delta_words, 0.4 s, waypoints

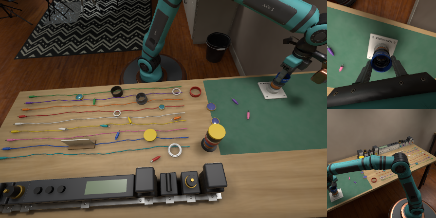R 533 566 506, 2 100 -4, 87 0 49, 52. Base. Camera 1432, -4 85 52, 100 5 0

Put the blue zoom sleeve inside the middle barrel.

R right 1 down 9 tipaway 3 tipleft 1 close 8 B500500500
